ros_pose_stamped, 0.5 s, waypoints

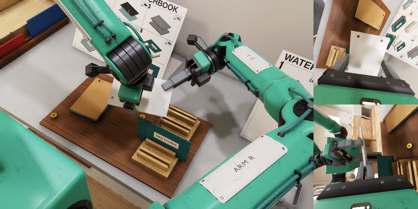R 529 -65 213, -85 43 -30, 40 15 -91, 5. L 472 -11 208, 41 16 -90, 84 32 44, 100. Base. Camera 44 -311 771, 57 32 -76, 56 -83 7
right_pose: {position: {x: 0.5295, y: -0.0645, z: 0.2130}, orientation: {x: -0.610, y: -0.527, z: 0.226, w: 0.547}}
right_gripper: {position: 0.0054}
left_pose: {position: {x: 0.4720, y: -0.0109, z: 0.2079}, orientation: {x: 0.554, y: 0.801, z: 0.189, w: 0.125}}
left_gripper: {position: 0.1001}
base: {forward: 0.0000, left: 0.0000, turn_left: 0.000}

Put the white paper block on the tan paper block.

right_pose: {position: {x: 0.5319, y: -0.0657, z: 0.2142}, orientation: {x: -0.610, y: -0.527, z: 0.226, w: 0.548}}
right_gripper: {position: 0.0364}
left_pose: {position: {x: 0.4721, y: -0.0110, z: 0.2077}, orientation: {x: 0.553, y: 0.801, z: 0.190, w: 0.126}}
left_gripper: {position: 0.0903}
